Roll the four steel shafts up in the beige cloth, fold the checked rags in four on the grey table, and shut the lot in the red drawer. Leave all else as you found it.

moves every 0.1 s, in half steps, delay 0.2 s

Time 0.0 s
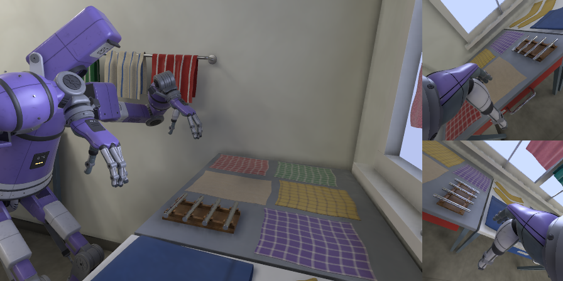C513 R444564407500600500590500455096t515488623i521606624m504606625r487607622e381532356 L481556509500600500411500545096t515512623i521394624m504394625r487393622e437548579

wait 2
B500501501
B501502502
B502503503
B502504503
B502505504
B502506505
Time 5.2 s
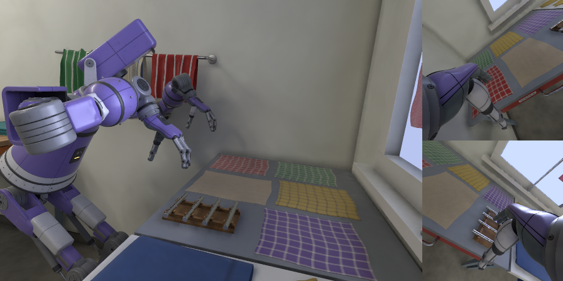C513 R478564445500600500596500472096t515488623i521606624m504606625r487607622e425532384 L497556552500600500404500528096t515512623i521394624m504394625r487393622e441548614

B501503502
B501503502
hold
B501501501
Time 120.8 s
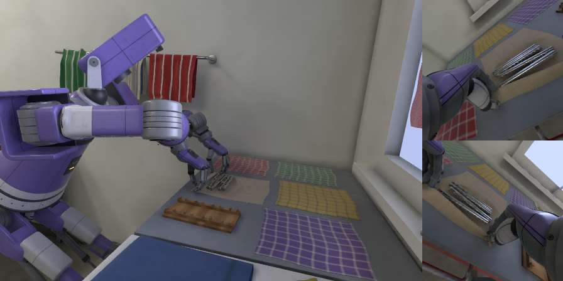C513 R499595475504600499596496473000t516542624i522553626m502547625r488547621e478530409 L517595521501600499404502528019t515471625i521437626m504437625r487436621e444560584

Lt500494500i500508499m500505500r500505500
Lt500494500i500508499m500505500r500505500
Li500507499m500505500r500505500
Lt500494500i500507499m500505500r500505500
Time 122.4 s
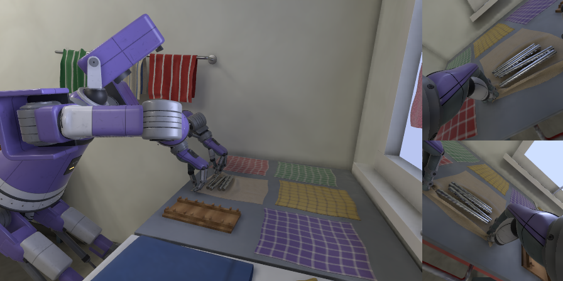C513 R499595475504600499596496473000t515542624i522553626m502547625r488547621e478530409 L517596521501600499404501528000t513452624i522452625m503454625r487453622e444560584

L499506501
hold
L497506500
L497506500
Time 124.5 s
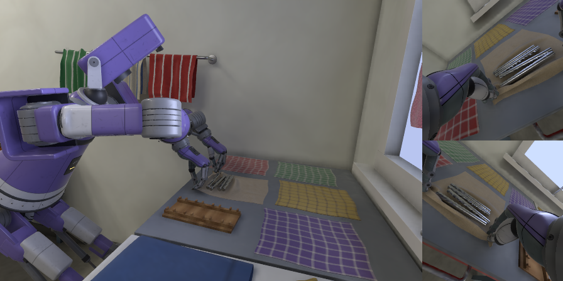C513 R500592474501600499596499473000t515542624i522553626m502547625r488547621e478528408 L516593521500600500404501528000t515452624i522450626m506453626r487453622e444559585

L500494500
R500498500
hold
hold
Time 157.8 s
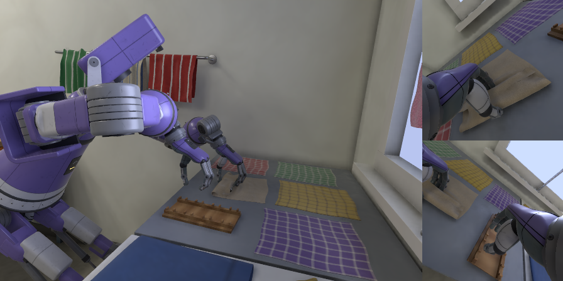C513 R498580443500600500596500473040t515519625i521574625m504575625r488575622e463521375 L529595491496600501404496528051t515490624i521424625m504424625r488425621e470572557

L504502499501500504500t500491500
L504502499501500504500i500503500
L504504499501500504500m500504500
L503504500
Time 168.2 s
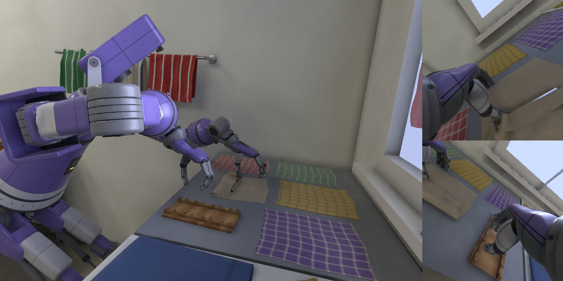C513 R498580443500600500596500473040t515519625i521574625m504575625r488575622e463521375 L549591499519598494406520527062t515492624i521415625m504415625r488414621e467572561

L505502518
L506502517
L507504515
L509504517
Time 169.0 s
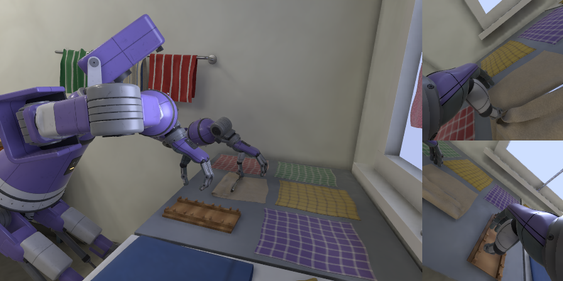C513 R498580443500600500596500473040t515519625i521574625m504575625r488575622e463521375 L552592507519598494406520527062t515492624i521415625m504415625r488414621e465571563

L510504515
L510504515
L509502514
L509502514
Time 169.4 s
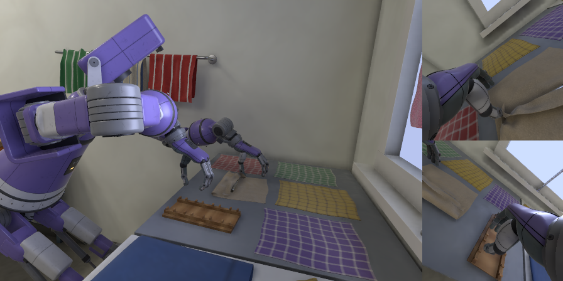C513 R498580443500600500596500473040t515519625i521574625m504575625r488575622e463521375 L554592510519598494406520527062t515492624i521415625m504415625r488414621e465571564

L509502514
L507502513
L506500508
L504500504
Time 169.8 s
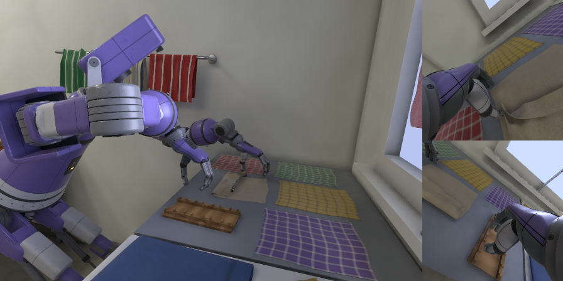C513 R498580443500600500596500473040t515519625i521574625m504575625r488575622e463521375 L556593512519598494406520527062t515492624i521415625m504415625r488414621e465571564

hold
hold
hold
L499496501500502500500t500494500i500506500m500506500r500506500
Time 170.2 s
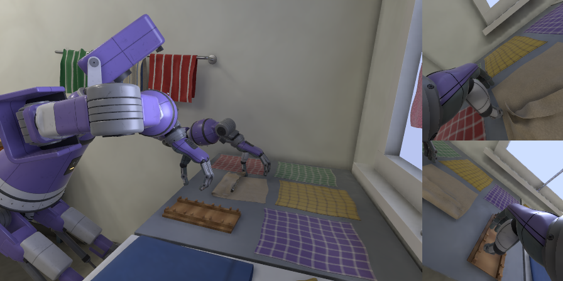C513 R498580443500600500596500473040t515519625i521574625m504575625r488575622e463521375 L556593513520598494406520527062t515492624i521415625m504415625r488414621e465571564

L497492503500506500500i500511500m500511500r500511500
L496482507501510501500t500494500i500505500m500505500r500505500
L496476510503514503500t500496500i500505500m500505500r500505500
L492470509501522504500t500496500
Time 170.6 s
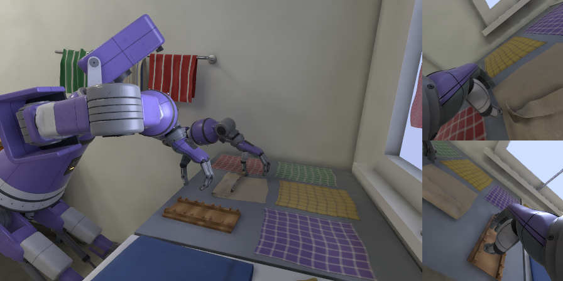C513 R498580443500600500596500473040t515519625i521574625m504575625r488575622e463521375 L556592514519598494407520530049t515487624i521422625m504422626r488422621e465570565

L486472506503528506500t500496500i500503500r500503500
L479476502504534507500t500499500i500501500
L477484498506534508500t501493499i500505499m500503499e504476507
L476490493506534508500t500499500i500501500m500501500
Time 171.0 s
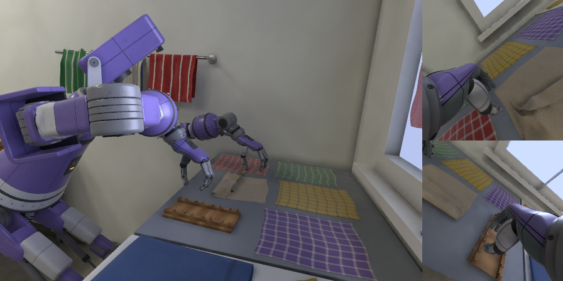C513 R498580443500600500596500473040t515519625i521574625m504575625r488575622e463521375 L554586515515599493412517545042t515482624i521425625m504425626r488425621e465565567

L474492492504536507500t500494500i500503500m500502500
L474494492504536507500t500502501i500498501m500499501
L477494492504534507500m500499500
L477500492506534508500t500503500
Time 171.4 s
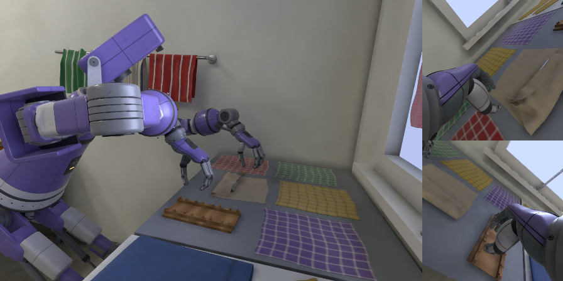C513 R498580443500600500596500473040t515519625i521574625m504575625r488575622e463521375 L548584514509599494426510566035t515478624i521428625m504427625r488425621e466562567

L479506490506532508500i500499500
L483516492506526506500
L489526495504518504500
L493530496504512504500
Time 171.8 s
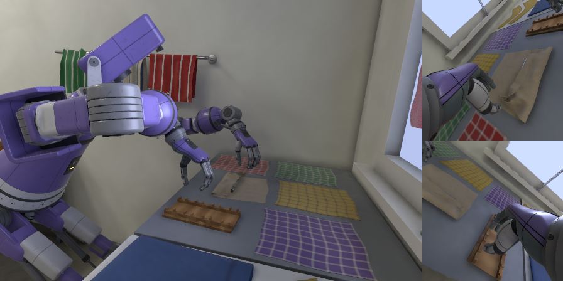C513 R498580443500600500596500473040t515519625i521574625m504575625r488575622e463521375 L543584512503600497443504582040t515481624i521426626m504426625r488425621e469562565

L496528496503508503500
L499522496501506501500
L499516499501504501500
L500510500
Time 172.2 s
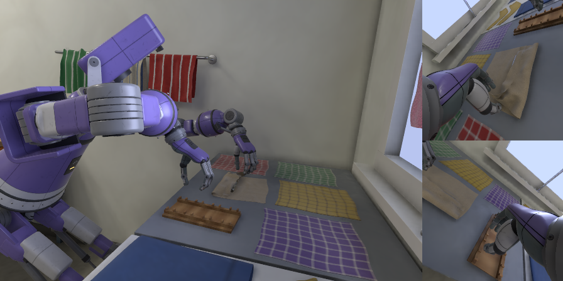C513 R498580443500600500596500473040t515519625i521574625m504575625r488575622e463521375 L542590511500600499450501587040t515481624i521426626m504426625r488425621e469563564

L500506500501502499500
hold
L500502500500500500500
hold
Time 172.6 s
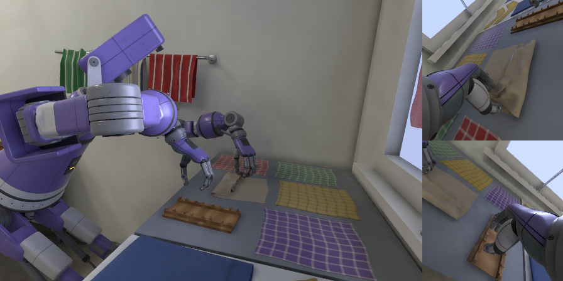C513 R498580443500600500596500473040t515519625i521574625m504575625r488575622e463521375 L542592511501600500452500588040t515481624i521426626m504426625r488425621e469564564

hold
Lt500497500i500504500m500503500r500503500
Lt500495500i500506500m500505500r500505500
Li500506500m500505500r500505500
Lt500496500i500506500m500505500r500505500
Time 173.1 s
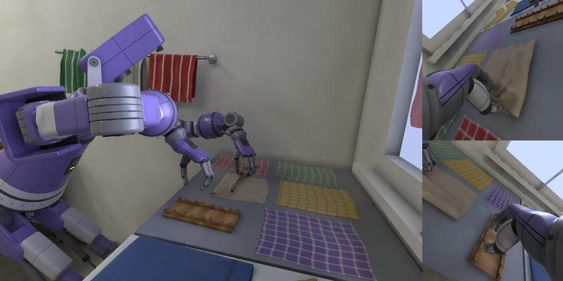C513 R498580443500600500596500473040t515519625i521574625m504575625r488575622e463521375 L542592511500600500452500588037t515480624i521428626m504427625r488427621e469564564

Lt500496500i500506500m500505500r500505500
Li500506500m500505500r500505500
Lt500496500i500506500m500505500r500505500
Lt500496500i500506500m500505500r500505500
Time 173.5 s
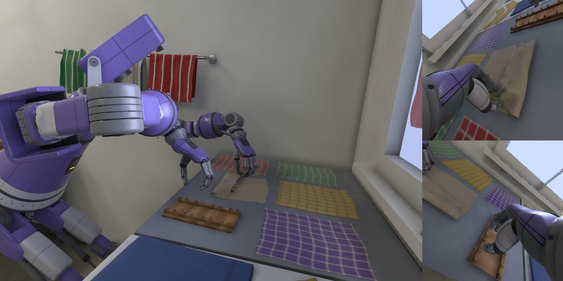C513 R498580443500600500596500473040t515519625i521574625m504575625r488575622e463521375 L542592511500600500452500588024t515474624i521436626m504434625r488433621e469564564

Lt500496500i500506500m500505500r500505500
Lt500496500i500506500m500505500r500505500
Lt499496500i500507500m500505500r500505500
Lt499496500i500507499m500506500r500505500
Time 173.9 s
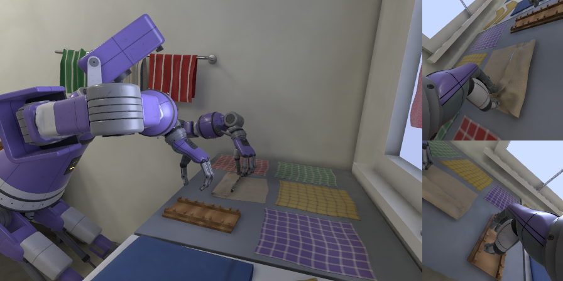C513 R498580443500600500596500473040t515519625i521574625m504575625r488575622e463521375 L542592511500600500452500588013t516470624i521443626m504440626r488439622e469564564

Lt500495500i500508498m500506500r500505500
Lt500495500m500506499r500505500
Lt500495500m500506500r500505500
Lt500494500m500505500r500505500
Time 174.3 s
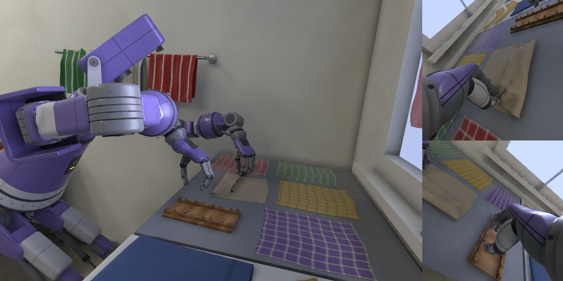C513 R498580443500600500596500473040t515519625i521574625m504575625r488575622e463521375 L542592511500600500452500588001t515465624i521451625m504447626r488446622e469564564

Lt500493499m500504500r500505500
Lt500492499
Lt501491498
Lt502481493i499510496m501506497
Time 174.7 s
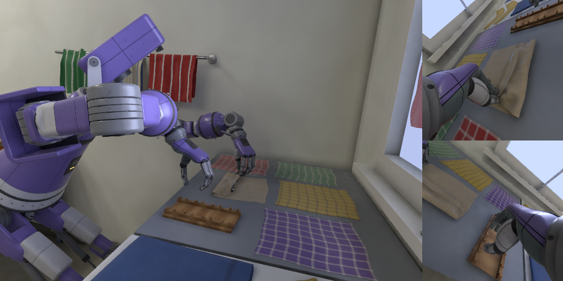C513 R498580443500600500596500473040t515519625i521574625m504575625r488575622e463521375 L542592511500600500452500588000t514463625i521450625m504452626r488452622e469564564

Lt504471487i498516493m501509495
Lt504468485i497518492m501510495
Lm502509495
hold
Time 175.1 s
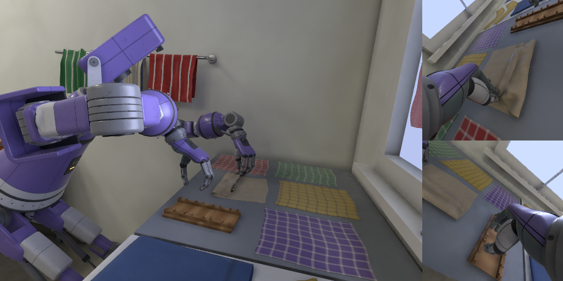C513 R498580443500600500596500473040t515519625i521574625m504575625r488575622e463521375 L542592511500600500452500588000t514459625i521449626m503454625r488453622e469564564

L501502499
Li497517492
hold
hold
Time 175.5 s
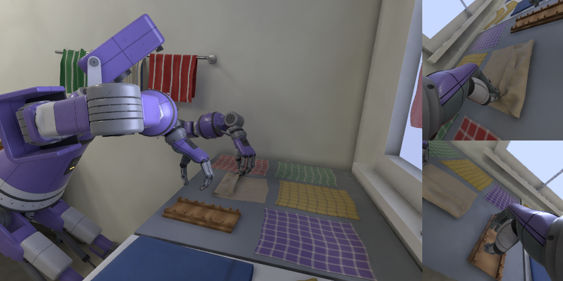C513 R498580443500600500596500473040t515519625i521574625m504575625r488575622e463521375 L542592511500600500452500587000t514458624i522451625m505453626r488453622e469564564

hold
L500502500
hold
L501502499
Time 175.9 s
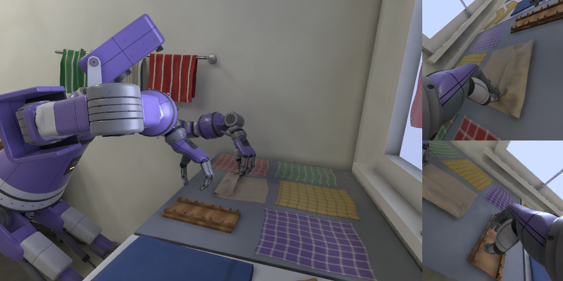C513 R498580443500600500596500473040t515519625i521574625m504575625r488575622e463521375 L542592511500600500452500588000t514458624i521450625m505453626r488453622e469564564

hold
hold
L500502500
hold
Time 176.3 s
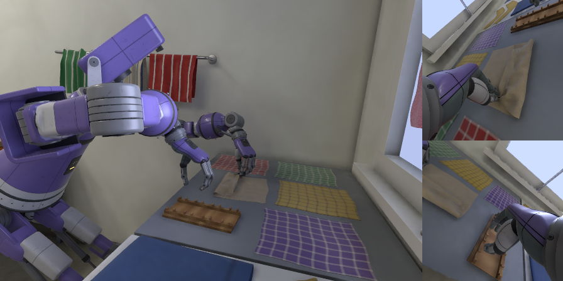C513 R498580443500600500596500473040t515519625i521574625m504575625r488575622e463521375 L542593511500600500452500588000t514458624i521450625m505453626r488453622e469564563

hold
hold
hold
L500500500500498500500
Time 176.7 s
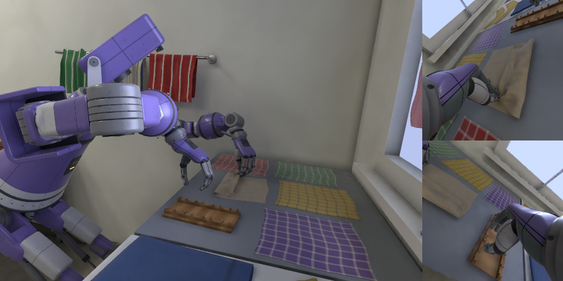C513 R498580443500600500596500473040t515519625i521574625m504575625r488575622e463521375 L542593511500600500452500588000t514458624i521450625m505453626r488453622e469564563

L500498500501494501500
L501492501501488501500
L501488501501484501500
L501484504504480501500
L501484504504476501500
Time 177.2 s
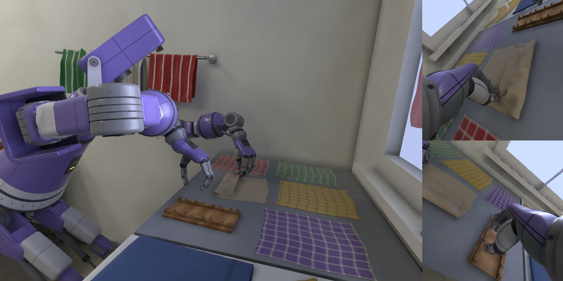C513 R498580443500600500596500473040t515519625i521574625m504575625r488575622e463521375 L542592511499600500447499585000t514458624i521450625m505453626r488453622e469564564

L501482504503474503500
L500482503504474504500
L501484504506474506500
L500486503506474506500
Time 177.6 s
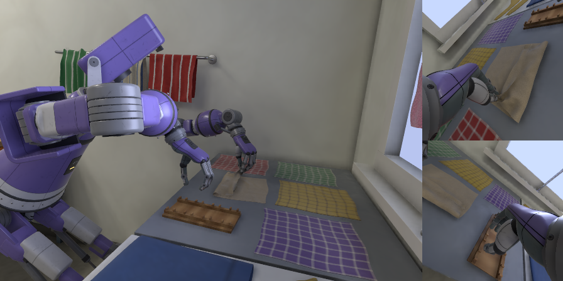C513 R498580443500600500596500473040t515519625i521574625m504575625r488575622e463521375 L543588512497600503433496574000t514458624i521450626m505453626r488453622e469562565

L500486503504474507500
L499484501504474507500
L497486503504474507500
L497486503506474506500
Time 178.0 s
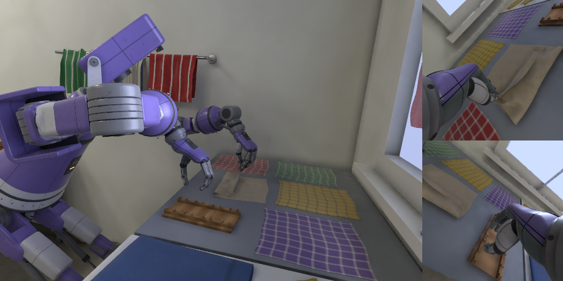C513 R498580443500600500596500473040t515519625i521574625m504575625r488575622e463521375 L542585513492600505421490560000t514458624i521450626m505453626r488453622e470560564

L499488504506478506500
L499490501504482507500
L499492501503486506500
L499496501503490503500e503490500
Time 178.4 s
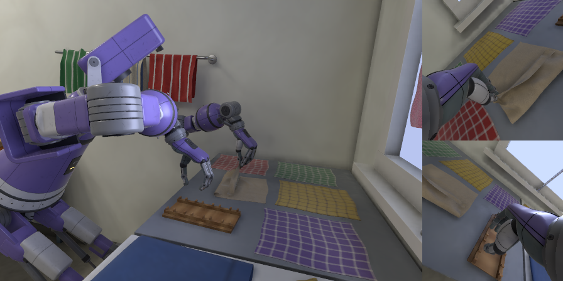C513 R498580443500600500596500473040t515519625i521574625m504575625r488575622e463521375 L542583514487599507412485546000t514458624i521450626m505453626r488453622e472558563

hold
L500498500500498500500
L500500500
hold
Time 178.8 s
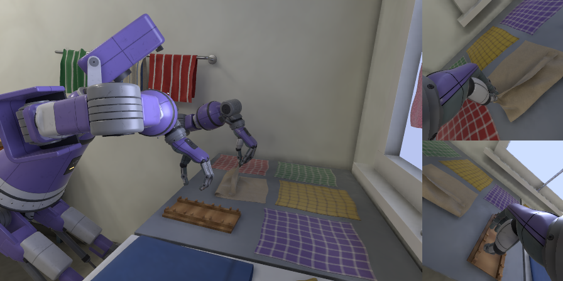C513 R498580443500600500596500473040t515519625i521574625m504575625r488575622e463521375 L541582514484598508410483540000t514458624i521450626m505453626r488453622e473557563

hold
hold
hold
hold
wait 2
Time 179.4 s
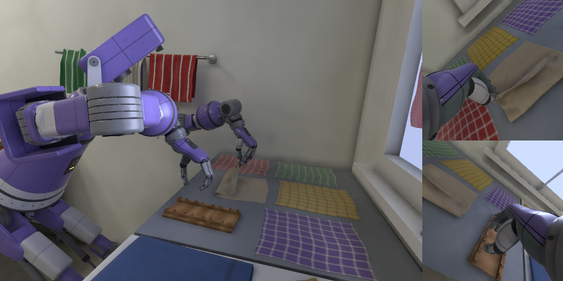C513 R498580443500600500596500473040t515519625i521574625m504575625r488575622e463521375 L541582514484598507410483540000t514458624i521450626m505453626r488453622e472557563

hold
hold
hold
hold
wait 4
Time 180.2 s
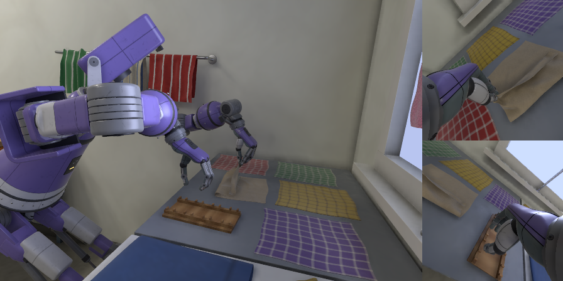C513 R498580443500600500596500473040t515519625i521574625m504575625r488575622e463521375 L541582514484598507410483540000t514458624i521450626m505453626r488453622e472557563

hold
R503500503
R507502507
R513502513499500499500
R519504518499500496500
R526504525500500494500
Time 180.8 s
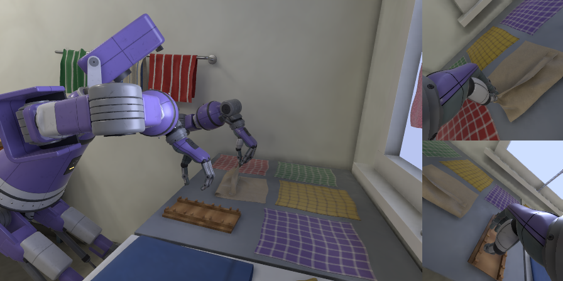C513 R499580444501600500596499473040t515519625i521574625m504575625r488575622e464521377 L541582514484598507410483540000t514458624i521450626m505453626r488453622e472557563

R530504529498500493500
R535506533498500493500
R539506538498500493500
R540506539498500493500e522496549
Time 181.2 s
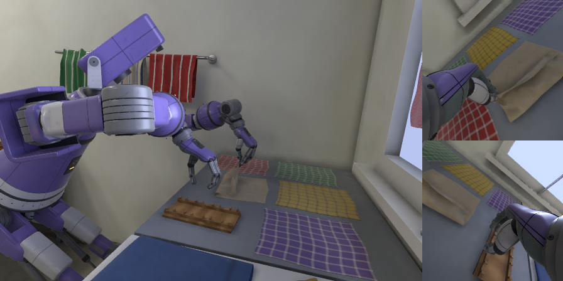C513 R506581450505600499596495473040t515519625i521574625m504575625r488575622e468522383 L541582514484598507410483540000t514458624i521450626m505453626r488453622e472557563

R540506539497500492500e522496546
R540506539497500492500
R542508537497500492500
R539512532498500490500
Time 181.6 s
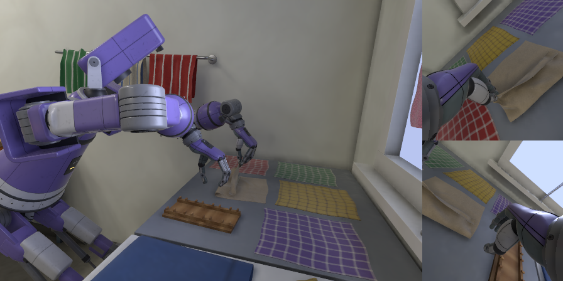C513 R514582458510599497596490473040t515519625i521574625m504575625r488575622e473522393 L541582514484598507410483540000t514458624i521450626m505453626r488453622e473557563

R539516526498500490500
R534520519500500492500
R531522511500500492500
R526526505498500493500
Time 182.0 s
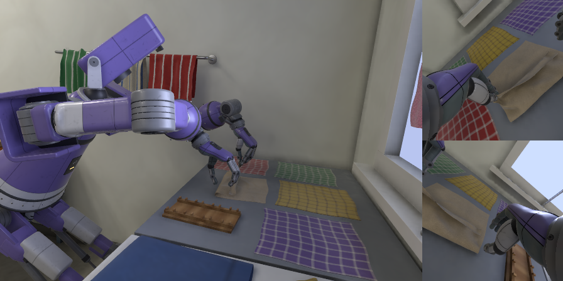C513 R523585463516599495595484473040t515519625i521574625m504575625r488575622e475524400 L541582514484598507410483540000t514458624i521450626m505453626r488453622e472557563

R520526505498500493500
R514522505
R510522501
R506518500
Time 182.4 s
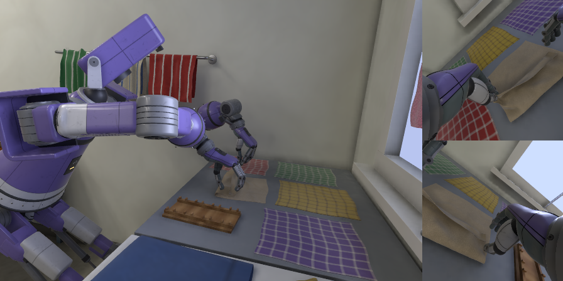C513 R527590464520598494594479473040t515519625i521574625m504575625r488575622e477528403 L541582514484598507410483540000t514458624i521450626m505453626r488453622e472557563

R503514500
R503510500
hold
R500504500
